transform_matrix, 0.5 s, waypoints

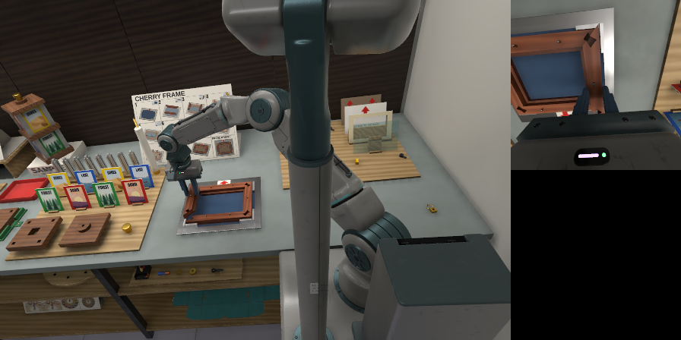R 410 516 65, 0 0 -100, -3 100 0, 24. Base. Camera -361 178 768, 77 10 -63, 3 -99 -13
matrix: -1.000 -0.032 0.000 0.410 -0.032 1.000 -0.001 0.516 0.000 -0.001 -1.000 0.065; gripper: 0.024
base: 0.000 0.000 0.000

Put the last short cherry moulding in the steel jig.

matrix: -1.000 -0.027 -0.002 0.410 -0.027 1.000 -0.003 0.516 0.003 -0.003 -1.000 0.061; gripper: 0.014
